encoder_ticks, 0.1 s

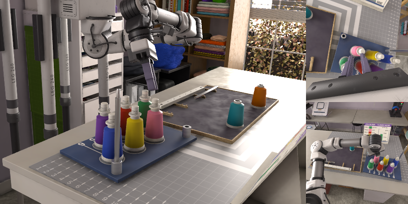R joints -27 100 70 115 97 95 65, 687 -249 160, 42 -14 -90, 38 -87 32, 22. Torso joints 639. Base. Camera 1244 -1022 436, -55 77 -32, 81 59 4
1742,3187,2844,3351,3156,3129,2793,22,639,0,0,2048

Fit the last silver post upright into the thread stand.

1638,3128,2805,3405,3113,3131,2761,22,639,0,0,2048
